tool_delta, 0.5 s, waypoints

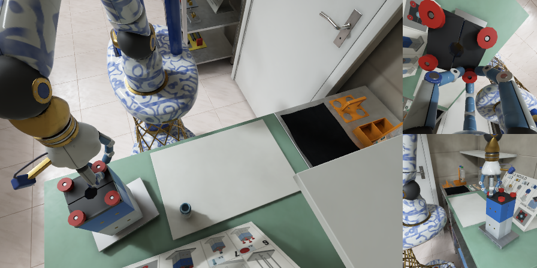R -217 453 173, 1 100 -1, -39 1 92, 25, tips 0 -20 146, 18 9 146, -18 11 146. Base. Camera 1535, 2 87 50, 100 -3 0

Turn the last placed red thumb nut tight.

R500500501499500513508t500496500i503502500m496502500 B500500500
